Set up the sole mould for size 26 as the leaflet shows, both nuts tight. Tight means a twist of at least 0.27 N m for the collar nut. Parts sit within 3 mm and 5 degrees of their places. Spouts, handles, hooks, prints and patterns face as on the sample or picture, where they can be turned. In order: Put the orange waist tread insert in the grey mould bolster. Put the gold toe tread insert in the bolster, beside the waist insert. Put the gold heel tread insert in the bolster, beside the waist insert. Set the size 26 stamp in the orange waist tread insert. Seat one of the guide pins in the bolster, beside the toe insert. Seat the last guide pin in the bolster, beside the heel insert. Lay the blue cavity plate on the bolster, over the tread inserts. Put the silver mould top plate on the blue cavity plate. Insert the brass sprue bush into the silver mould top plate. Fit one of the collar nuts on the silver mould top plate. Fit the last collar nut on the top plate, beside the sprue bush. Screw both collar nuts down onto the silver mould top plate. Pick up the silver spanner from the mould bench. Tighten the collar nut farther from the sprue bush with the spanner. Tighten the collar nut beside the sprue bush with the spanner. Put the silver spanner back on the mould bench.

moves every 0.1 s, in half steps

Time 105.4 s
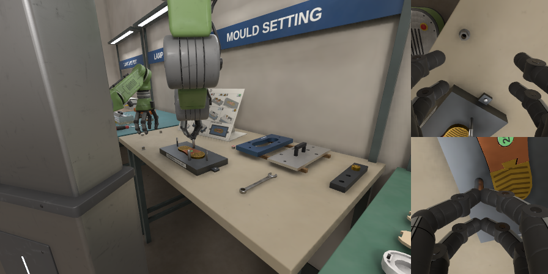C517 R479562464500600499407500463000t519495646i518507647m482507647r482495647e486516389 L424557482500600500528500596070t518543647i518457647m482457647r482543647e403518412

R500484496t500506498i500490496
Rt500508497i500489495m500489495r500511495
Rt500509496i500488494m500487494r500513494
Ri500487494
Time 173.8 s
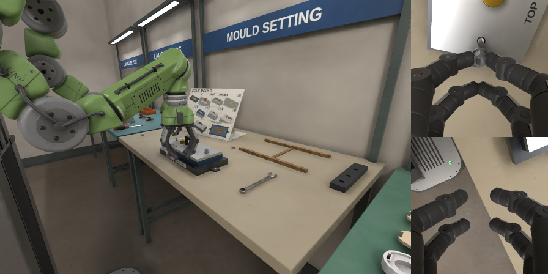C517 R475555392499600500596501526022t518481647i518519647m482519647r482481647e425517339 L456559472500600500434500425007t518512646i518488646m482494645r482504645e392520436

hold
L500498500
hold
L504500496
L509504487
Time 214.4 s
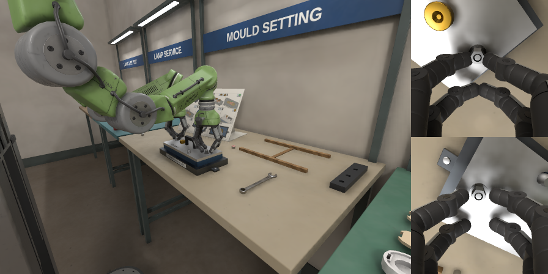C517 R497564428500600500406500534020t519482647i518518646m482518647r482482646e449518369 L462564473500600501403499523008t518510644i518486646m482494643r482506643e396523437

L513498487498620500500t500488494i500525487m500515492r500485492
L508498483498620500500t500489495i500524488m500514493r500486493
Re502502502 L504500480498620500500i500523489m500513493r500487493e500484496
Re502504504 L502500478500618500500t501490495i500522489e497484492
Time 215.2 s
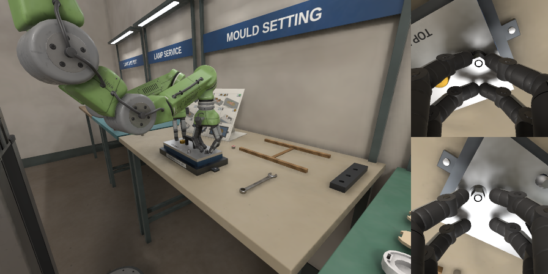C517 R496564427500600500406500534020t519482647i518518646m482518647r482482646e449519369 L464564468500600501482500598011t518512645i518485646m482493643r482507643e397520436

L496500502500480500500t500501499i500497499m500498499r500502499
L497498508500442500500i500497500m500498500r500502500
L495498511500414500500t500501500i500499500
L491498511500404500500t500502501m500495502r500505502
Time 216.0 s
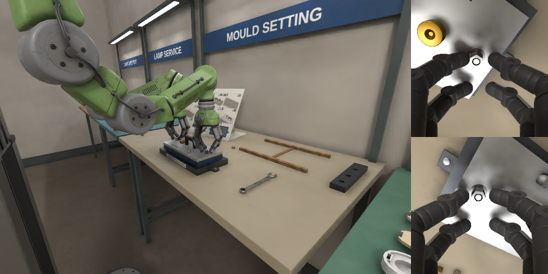C517 R496564427500600500406500534020t519482647i518518646m482518647r482482646e449519369 L462564472500600500407500536017t519515646i518482646m482486646r482514646e396522437

Lt500497501i500499500m500503501r500497501
Lt500498499i500506498m500504498r500496498
L500500498500516500500t500490496i500518495m500515494r500485494
L504500496500540500500t500499500i500503500m500500501r500500501
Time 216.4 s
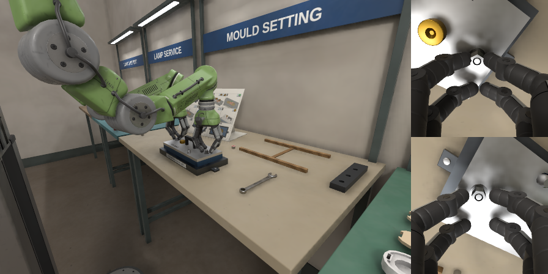C517 R497564427500600500406500534020t519482647i518518646m482518647r482482646e449519369 L462564472500600500409500541009t519510645i518485646m482494644r482507644e396522437

L504498496500542500500t500508501i500497501m500490502r500510502
L500498496500524500500t500510501i500496501
Lt500507501
L498498500t500502500
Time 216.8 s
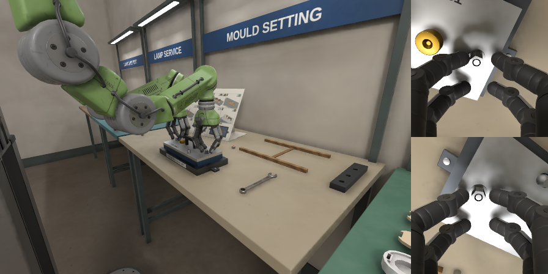C517 R497564427500600500406500534020t519482647i518518646m482518647r482482646e449519369 L463564471500600500416500555022t519520647i518481647m482482646r482518646e396521437

L496498500500478500500t500499500
L492500503500442500500i500500499
L486500503500414500500
L484500501500406500500
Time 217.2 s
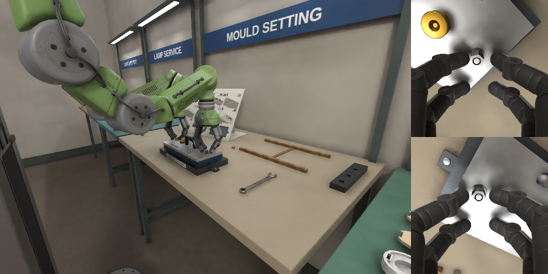C517 R497564427500600500406500534020t519482647i518518646m482518647r482482646e449519369 L461564472500600500401500514021t519518646i518482646m482482646r482518646e396522437

L484498500500404500500
L484498496500404500500
L485498495500424500500
L492500497500460500500
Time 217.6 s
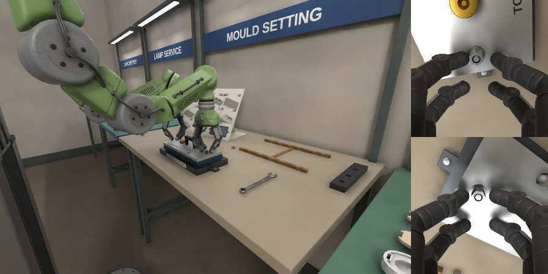C517 R496564427500600500406500534020t519482647i518518646m482518647r482482646e449519369 L458564472500600500410500457021t519518646i518481646m482482646r482518646e394524437

hold
hold
L500498498
R496498498500478500500 L502498496500492500500
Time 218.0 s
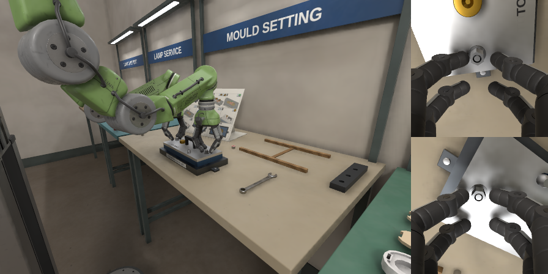C517 R497564427500600500406500533020t519482647i518518646m482518647r482482646e449519369 L458564472500600500411500455021t519518646i518481646m482482646r482518646e394524437

R488498499500440500500 L501498494502478500500
R488500499500432500500t500506500i500496501m500494500r500504501 L501498494502476500500t500495500i500504500m500505500r500495500
R492500499500460500500 L500498496500486500500
Rt500506500i500495500m500494500r500505500 L500498498t500495500m500505500r500495500
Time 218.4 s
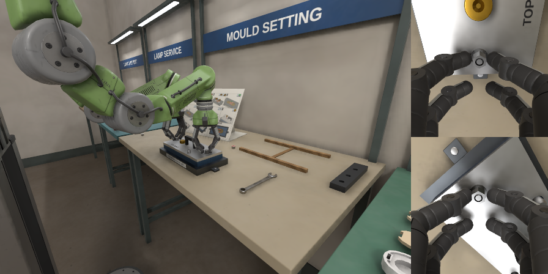C517 R495564427500600500400500498013t519486647i518515647m482514647r482485647e448518368 L459564471499600500417500444013t519514646i518485646m482486647r482514647e394524436

Rt500501499i500494499m500494499r500506499e500492500 Lt500495500i500504500m500505500r500495500e502502502
Ri500494499m500494499r500506499 Lt500498500m500505500r500495500
Ri500499500m500495500r500506500 Lt500500499i500504501m500505500r500495500
Rm500495500r500505500 Lt500501499i500499500m500505500r500495500
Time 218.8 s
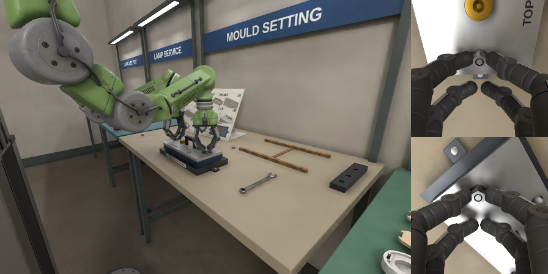C517 R495564428500600500400500498011t519486647i518513647m482508647r482492647e448517368 L459564471500600500417500444011t519513647i518486647m482491647r482509647e394525436

Rt500501500m500496500r500505500 Lm500505500r500495500
Rt500506497i500490496m500493496r500507496 Lt500495498i500509497m500506497r500494497
Rt500516493i500476488m500480488r500521488 Lt500484494i500523490m500519489r500481489
Rt500524487i500465478m500468478r500532478 Lt500476488i500534481m500531479r500469479
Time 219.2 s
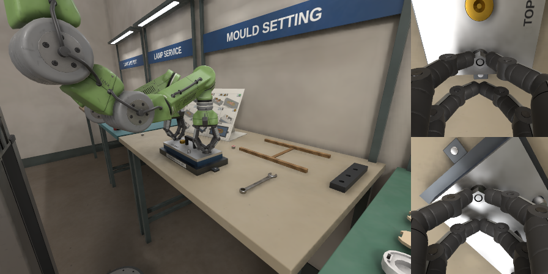C517 R495564428500600500400500498007t519488646i518511646m482505645r482495645e448517368 L459564471499600500417500444007t519512646i518489646m482495645r482505645e394525436

Rt500525486i500463476m500467476r500533476 Lt500474486i500536477m500533477r500467477
Rt500525486i500464477m500467477r500533477 Li500536477
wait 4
R500496498
hold
hold
R502496498500518498500 L500498502500518500500
R504496498500536498500 L504498502500536500500
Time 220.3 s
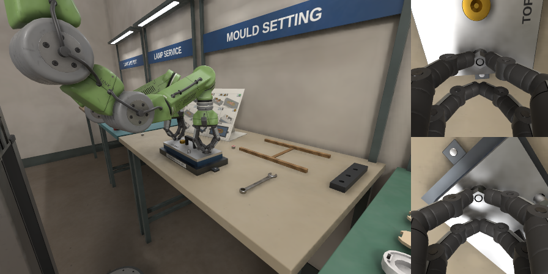C517 R495564427500600500400500507006t519488646i518511646m482504645r482495645e448517368 L459564471499600500413500451006t519511646i518489646m482495645r482505645e394525437

R506496497500544500500 L504498502500544498500
R506496497500546500500 L504498502500544498500
R506496497498546500500 L506498501500544500500
R506496495500542500500 L506496501502542500500
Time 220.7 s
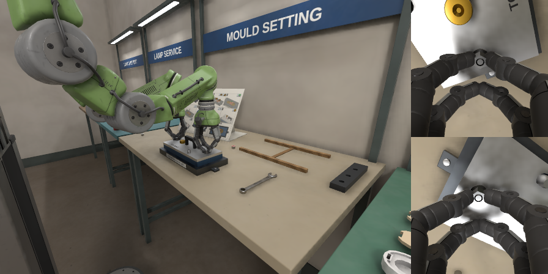C517 R497564427500600500408500538006t518488646i518511646m482504645r482495645e449518368 L460564472500600500402500480006t519511646i518489646m482495645r482505645e395524437

R504496496500526500500 L504496500502528500500
hold
hold
R498496500500490500500t501519490i500471484m500474484r500526484 L502498500500516500500
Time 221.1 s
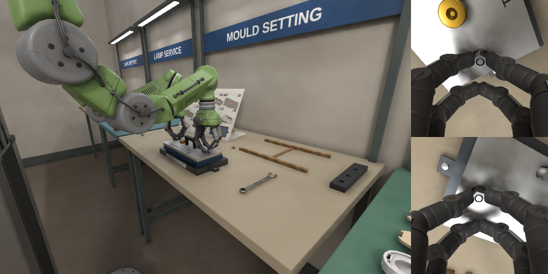C517 R497564427500600500410500545007t518488646i518511646m482505645r482495645e449518368 L461564472500600501401500490006t519511646i518489646m482495645r482505645e395524437

R496496500500478500500t500507498i500489496m500491496r500509496 L504498500500534500500
R496496500500470500500t500499500i500501500m500501500r500499500 L506498499500542500500
R494498501500472500500t500499500m500501500r500499500 L506498499500542500500
R496498498500482500500t500498499i500501499m500501499r500499499 L506498497500540500500
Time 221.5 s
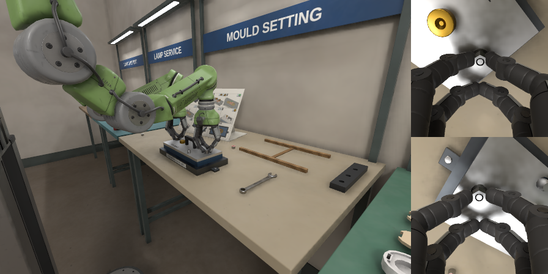C517 R496564427500600500404500527011t518486646i518513647m482507646r482493646e449518368 L462564472500600501402500519006t519511646i518489646m482495645r482505645e396523437

Rt500498499i500501499m500501499r500499499 L506498497500538500500
Rt500494500i500505500m500507500r500493500 L504498498500526498500
Ri500506500m500510501r500490501
Rt500497501i500504500m500510501r500491501
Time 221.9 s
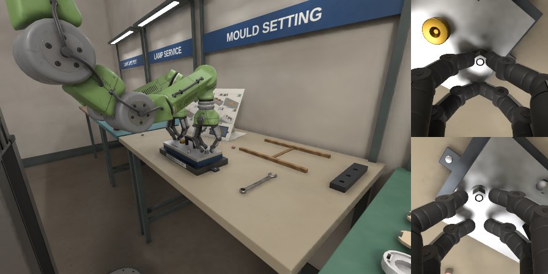C517 R496564427500600500403500526021t518481646i518518646m482514646r482485646e449518368 L463564471501600500406500534006t519511646i518489646m482495645r482505645e396523437

Rr500494501
hold
hold
R498500500
hold
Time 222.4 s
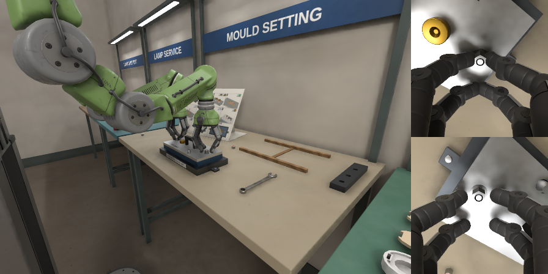C517 R496564427500600500403500526022t518481647i518519646m482518646r482482646e449518368 L463564471501600500406500534006t519511646i518489646m482495645r482505645e396523437

R500500498
R500500498
hold
hold
L502498498500516500500
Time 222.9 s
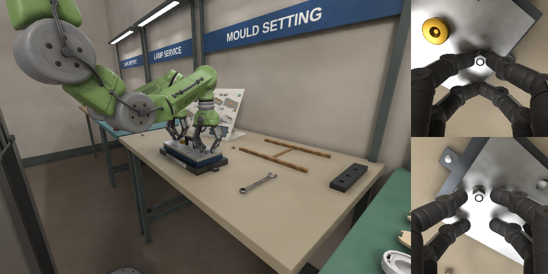C517 R496564427500600500403500526022t518481647i518519646m482518646r482481646e449518368 L463564471501600500406500534006t519511646i518489646m482495645r482505645e396523437

L504498498500532500500
L506498497500540500500
L506498495500542500500
L506496495500542500500
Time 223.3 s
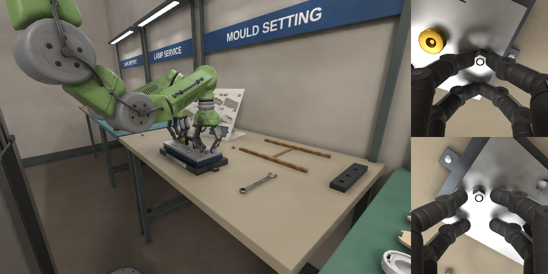C517 R496564427500600500403500526022t518481647i518519646m482518646r482481646e449518368 L464564471500600500418500557006t519511646i518489646m482495645r482505645e397522437

L506496495500538500500
L504498496500524500500
L502498498500510500500
Li501535478
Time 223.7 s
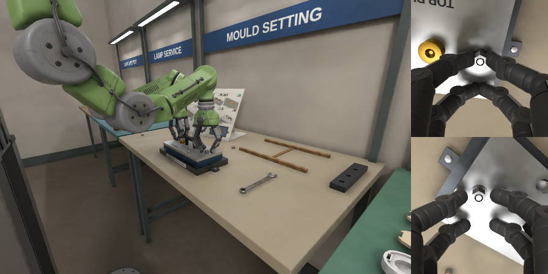C517 R496564427500600500403500526022t518481647i518519646m482518646r482481646e449518368 L464564470500600500430500572006t519511646i518489646m482495645r482505645e397521437

hold
L500496500500502500500
L502496498500516500500i501535478
L504498496500530500500i501536478
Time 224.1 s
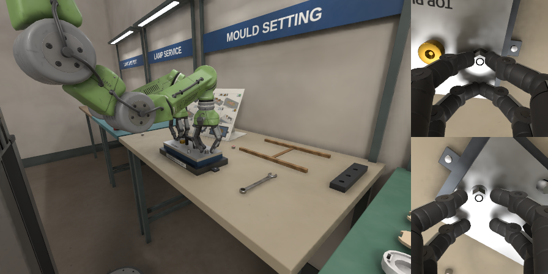C517 R496564427500600500403500526022t518481647i518519646m482518646r482481646e449518368 L464564470500600500434500575006t519511646i518489646m482495645r482505645e398521437

L505496493500540498500i501536478
L503496494500542498500i501535478
L503498494500542500500i501535478
L503498494502538500500i501536478
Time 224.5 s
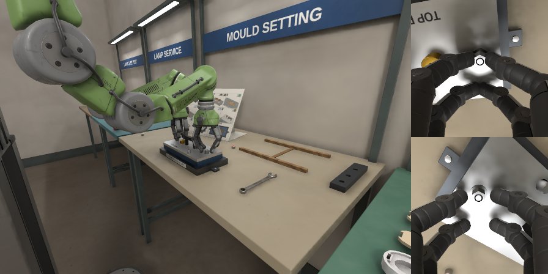C517 R496564427500600500403500526022t518481647i518519646m482518646r482481646e449518368 L465564469500600500458501591006t519511646i518489646m482495645r482505645e398521437

L502496496502524500500i501536478
L502496498500510500500i502536478
Lt499475485i502536477
Li502536477
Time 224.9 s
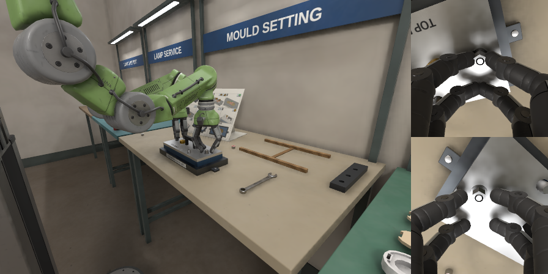C517 R496564427500600500403500526022t518481647i518519646m482518646r482481646e449518368 L465564469500600500469500595006t519511646i518489646m482495645r482505645e398520437

L502498498500502500500i502536477
L502496496500512500500i502536478
L501496494500522500500i502536478
L501498494500528500500i502536478
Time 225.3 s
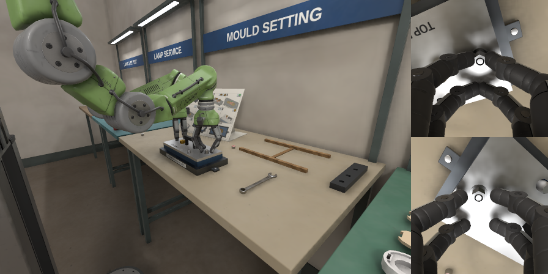C517 R496564427500600500403500526022t518481647i518519646m482518646r482481646e449518368 L465564468500600500476500597006t519511646i518489646m482495645r482505645e398520437

L501496494500528500500i502536478
L501496494500520498500i502536477
Lt499475486i502536477
Li502536477
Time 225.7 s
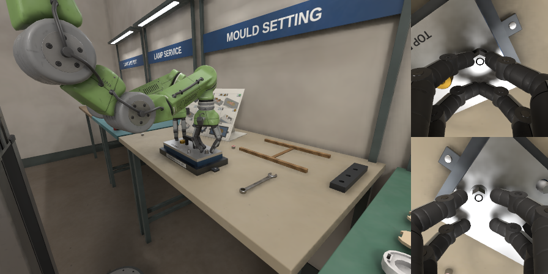C517 R496564427500600500403500526022t518481647i518519646m482518646r482481646e449518368 L465564468501600500490500600006t519511646i518489646m482495645r482505645e397520436

Li502536477
L502498498500498500500t499481490i502529484m500525484r500475484
L502498500500492500500t500493497i501510496m500509496r500491496
L500496500500486500500t500501500i500499500m500499500r500501500
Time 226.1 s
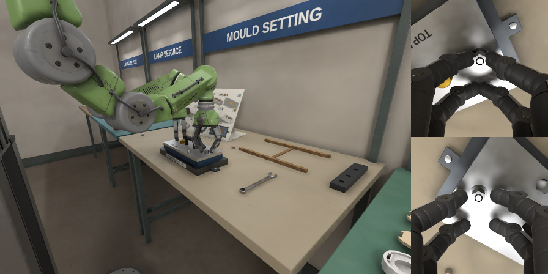C517 R496564427500600500403500526022t518481647i518519646m482518646r482481646e449518368 L466564468501600499487501599008t520512646i518488647m482495645r482506645e397520437

L500498500500484500500t500501500i500499500m500499500r500501500
L500498500500484500500t500501500i500499500m500499500r500501500
L498498500500488500500t500501500i500498500m500499500r500501500
Lt500505500i500495500m500493500r500507500
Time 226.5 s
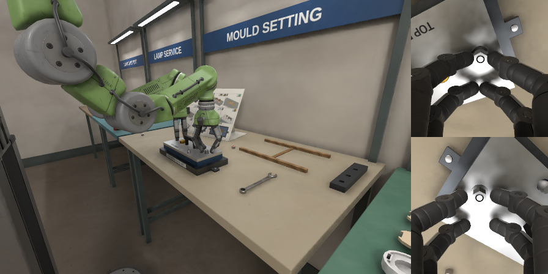C517 R496564427500600500403500526022t518481647i518519646m482518646r482481646e449518368 L466564468501600500478501598013t520515646i518486647m482492646r482508646e398520437

L498500498t499507500i500494500m500490501r500510501
Lt499505500i500496500m500490501r500509501
Lt499501500r500506501
Lr500503500
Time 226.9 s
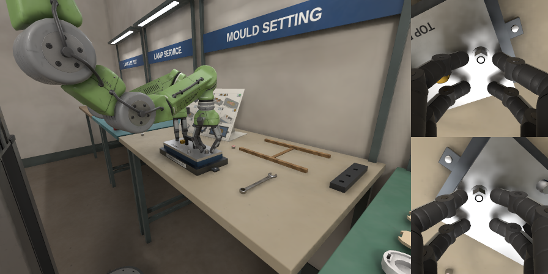C517 R496564427500600500403500526022t518481647i518519646m482518646r482481646e449518368 L466564468501600499478501598023t518520646i518481647m482482647r482518647e398520437

Lr500502500
Lm500499500
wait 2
L494498505502460502500t500498500i500504499m500504499r500497499
L489498511502420502500t500495498i500509497m500509497r500491497
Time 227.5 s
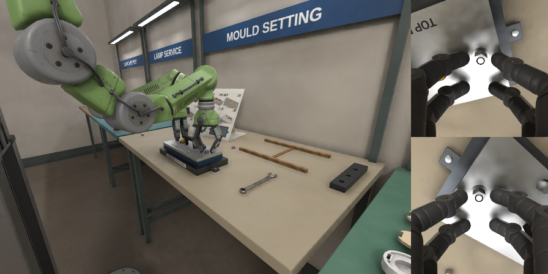C517 R496564427500600500403500526022t518481647i518519646m482518646r482481646e449518368 L465564469500600500461500592019t518518646i518483646m482483646r482518646e398520437

L487498513500402502500t500499499i500503499m500503499r500497499
L487498511500402500500t500501501i500497501m500497501r500502501
L487500509500400500500
L486500505500406500500t500500501i500498501m500500501r500500501
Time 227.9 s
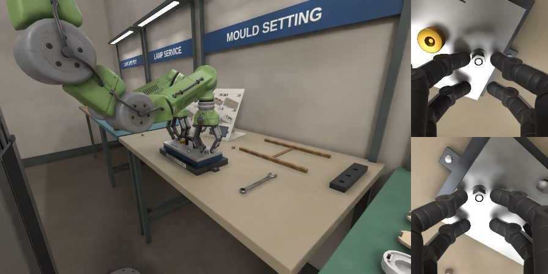C517 R496564427500600500403500526022t518481647i518519646m482518646r482481646e449518368 L463564471499600500410500544020t518518647i518482647m482483646r482517646e397522437

L490498503500440500500t500495500m500504500r500496500
Lt500494500m500505500
L498498498500496500500t500495500m500505500r500495500
Lt500495500m500505500r500496500
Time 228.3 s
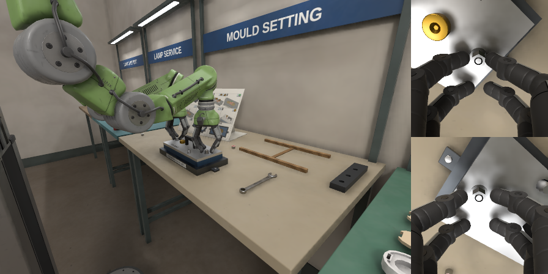C517 R496564427500600500403500526022t518481647i518519646m482518646r482481646e449518368 L462564472499600500404499527014t518512647i518482647m482488647r482512646e396522438

Lt500495500m500505500r500496500
Lt500499500m500505500r500495500
Lt500500499m500505500
Lm500504500r500495500
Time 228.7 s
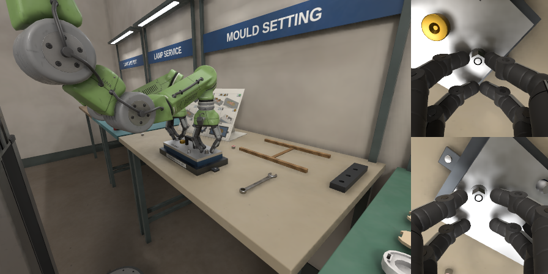C517 R496564427500600500403500526022t518481647i518519646m482518646r482481646e449518368 L462564472499600500404499527014t518512647i518482647m482493647r482508647e396522438

Lt500494498i500506498m500504498r500496498
Lt500486495i500518493m500515492r500485492
Lt500478489i500529486m500527483r500473483
Lt500473484i500534480m500534476r500466476
Lr500467477
Li500534480
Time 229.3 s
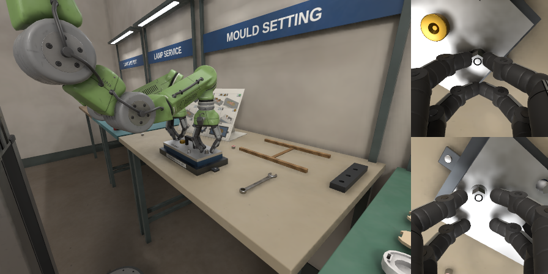C517 R496564427500600500403500526022t518481647i518519646m482518646r482481646e449518368 L462564472499600500404499527006t518509646i518486645m482495645r482505645e396523438

hold
hold
L504498498500512500500
L504498498500524500500
L506496497500530500500
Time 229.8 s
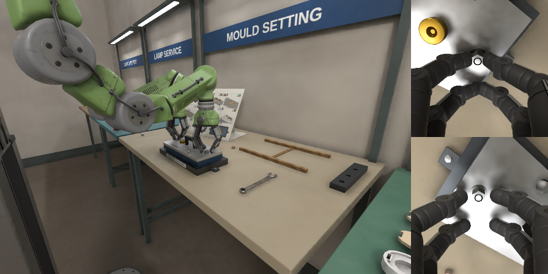C517 R496564427500600500403500526022t518481647i518519646m482518646r482481646e449518368 L462564472499600500407499537006t519509646i518486645m482495645r482505645e397522438

L504498496500528500500
hold
L502498498500506498500
hold
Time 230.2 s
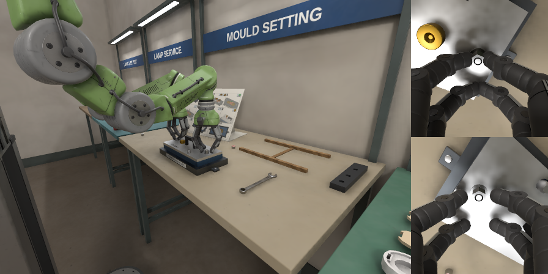C517 R496564427500600500403500526022t518481647i518519646m482518646r482481646e449518368 L463564472499600500411500547006t519509646i518487645m482495645r482505645e397522438

hold
L502498496500518500500
L505498493500534500500
L505498493500542500500
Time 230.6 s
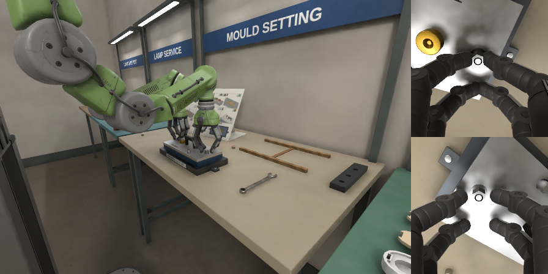C517 R496564427500600500403500526022t518481647i518519646m482518646r482481646e449518368 L463564471499600500420500559006t519509646i518487645m482495645r482505645e397522438

L505496493500540500500
L503498494500526500500
hold
hold
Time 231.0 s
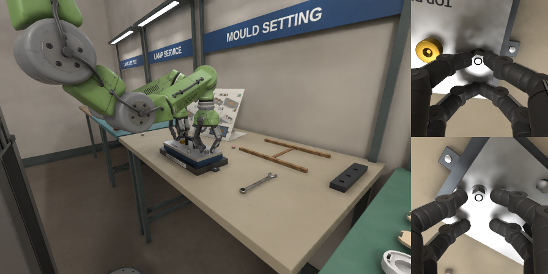C517 R496564427500600500403500526022t518481647i518519646m482518646r482481646e449518368 L464564471499600500429499571006t520509646i518486645m482495645r482505645e398521437

L498498498500490500500t499480489i501526486m500526484r500474484
L496498498500476500500t499493497i500510497m500510496r500491496
L496498500500470500500t500501500i500499500m500499500r500501500
L496498500500472500500t500501500r500501500
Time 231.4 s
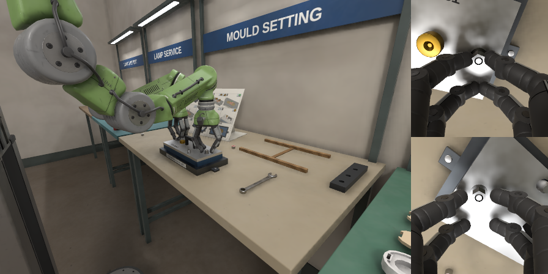C517 R496564427500600500403500526022t518481647i518519646m482518646r482481646e449518368 L464564471499600500419499559010t520511647i518485646m482494646r482507646e397522438

L496498498500482500500t500501500i500498500m500499500r500501500
L498498498500492500500t500501500i500498500m500498500r500501500
Lt500505499i500494500m500493500r500507500
Lt499508499i500493500m500489500r500510500
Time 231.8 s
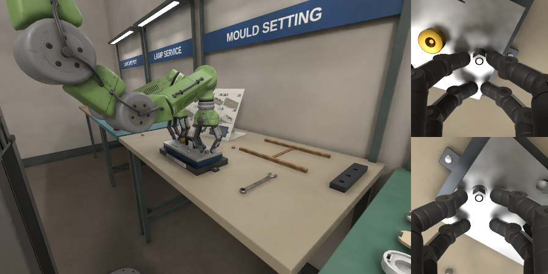C517 R496564427500600500403500526022t518481647i518519646m482518646r482481646e449518368 L463564471499600500416499554018t520515646i518481646m482489646r482511646e397522438

Li500495500
Lt499503501i500499501r500506501
Li500502501
Lt500499500m500498500
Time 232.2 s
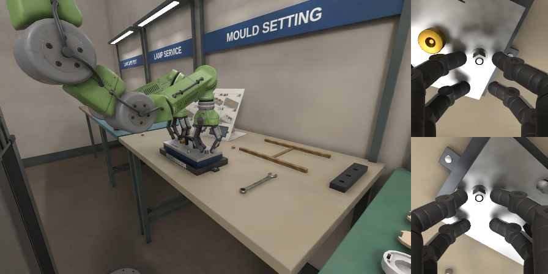C517 R496564427500600500403500526022t518481647i518519646m482518646r482481646e449518368 L463564471499600500416499554025t519520647i518479647m482482646r482518647e397522438

Li500502500r500501500
hold
hold
R498480498e505504506 Le504514502
R498460498
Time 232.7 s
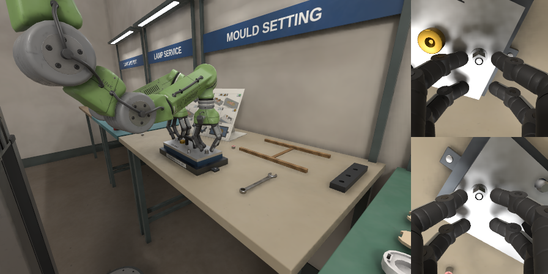C517 R496562427500600500403500526022t518481647i518519646m482518646r482481646e449518369 L463564471499600500416499554023t519519646i518480647m482481646r482519647e398522438

R498454500
R500460500
R498478498498500500500
hold
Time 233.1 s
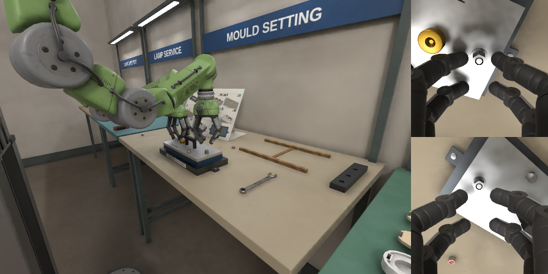C517 R496555427500600500403500526022t518481647i518519646m482518646r482481646e450515370 L463564471499600500416499554023t519519646i518480647m482481646r482519647e398523438

hold
hold
Rt501497501i500503501m500503501r500497501
Rt501484504i500516504m500516504r500484504
Rt500465505i500535505m500536505r500464505
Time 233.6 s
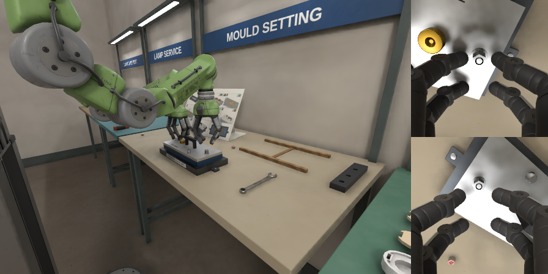C517 R496555427500600500403500526032t519475648i518524648m482523648r482477648e450515370 L463564471499600500416499554023t519519646i518480647m482481646r482519647e398523438

Rt500458500i500542500m500547500r500454500
Rt500466497i500539496m500539496r500461496
Rt500479496
Rt500488497m500522494
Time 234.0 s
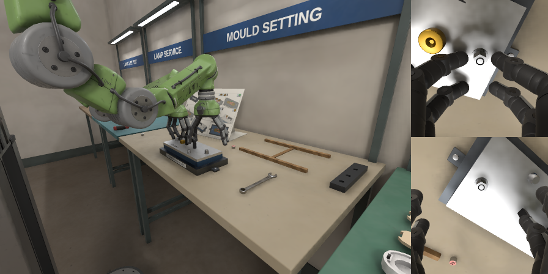C517 R497555427500600499403500526125t519430648i518571648m482556652r482429648e450515370 L464564471499600500416499554023t519519646i518480647m482481646r482519647e398523438

Rm500524493
R492498503m500526491r500499499
Rt500501499m500529489
Rt500502500m500531488
